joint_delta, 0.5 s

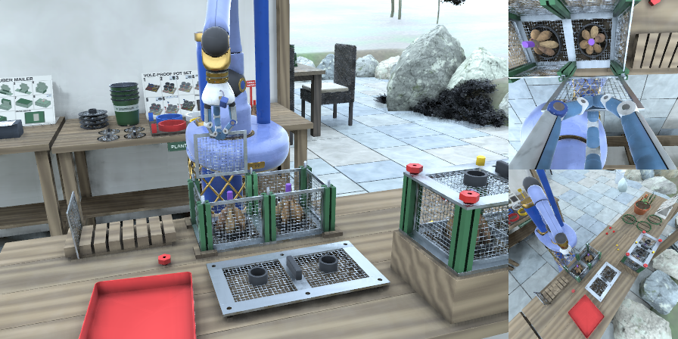R joints 45 -1 27 132 -1 54 104, 326 -89 266, -8 1 -100, -53 -85 3, 1, tips 0 -7 146, 6 3 146, -11 6 147. Torso joints 583. Base. Camera 1535 -316 584, -91 24 -33, 27 96 -3

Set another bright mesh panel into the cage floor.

R497517501506491484510499t500508496i488494493m513491492
